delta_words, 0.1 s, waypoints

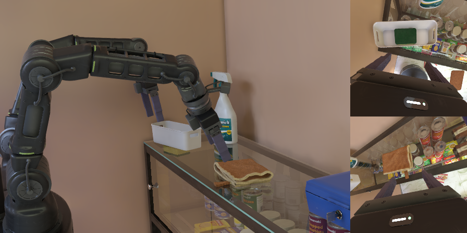R 97 361 1391, 32 86 39, 29 30 -91, 85. L -98 360 1917, 18 98 6, 35 0 -94, 110. Camera 490, -1 19 98, 100 6 0

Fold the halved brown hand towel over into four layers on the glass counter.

R left 30 up 10 near 10 tipnear 8 ccw 1 tipright 2 open 25 L right 0 tipright 1
